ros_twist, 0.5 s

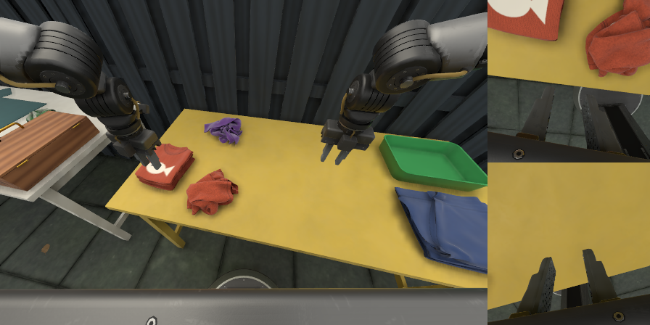R 462 -270 1042, 0 0 -100, -30 -95 0, 32. L 444 279 1043, 1 0 -100, -30 -95 0, 32. Base. Camera 128 1 1418, 65 0 -76, 0 -100 0

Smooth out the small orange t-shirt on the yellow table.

right_twist: {linear: {x: 0.001, y: 0.000, z: 0.001}, angular: {x: 0.00, y: 0.00, z: 0.00}}
right_gripper: {position: 0.032}
left_twist: {linear: {x: 0.002, y: -0.001, z: -0.001}, angular: {x: 0.00, y: 0.00, z: 0.00}}
left_gripper: {position: 0.032}
cmd_vel: {linear: {x: 0.000, y: 0.000}, angular: {z: 0.286}}
